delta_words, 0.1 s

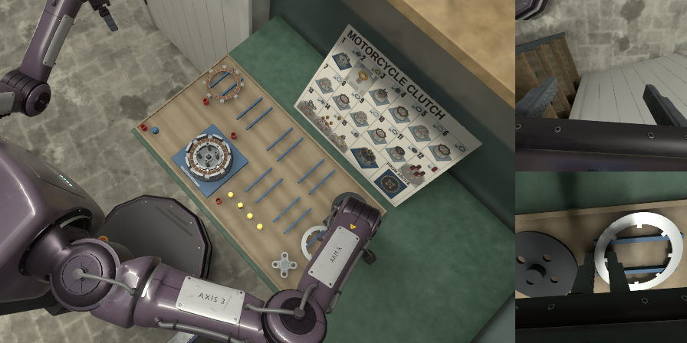R 216 1030 99, 0 100 1, -74 0 -68, 15. L -427 929 729, -1 100 0, -39 -1 92, 110. Base. Camera 1056, 1 97 26, 100 -1 0

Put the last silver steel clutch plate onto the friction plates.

R up 4 close 15 L right 0 B500500500
